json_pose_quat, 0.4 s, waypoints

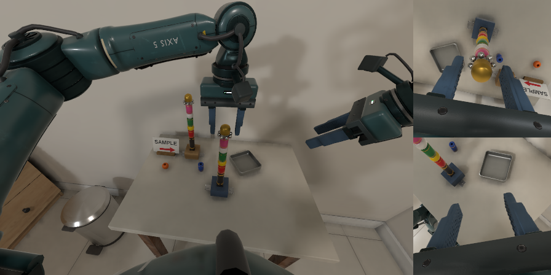R 416 -211 284, 35 48 -80, 82 -58 0, 57. L 425 1 278, 0 -1 -100, -1 100 -1, 50. Base. Camera 114 10 511, 76 9 -65, 12 -99 0
{"right": {"position": [0.416, -0.211, 0.284], "rotation": [0.142, -0.843, -0.436, -0.280], "gripper": 0.057}, "left": {"position": [0.425, 0.001, 0.278], "rotation": [0.001, 0.007, -1.000, 0.007], "gripper": 0.050}, "base": [0.000, 0.000, 0.000]}

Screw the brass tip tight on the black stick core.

{"left": {"position": [0.421, 0.028, 0.312]}}
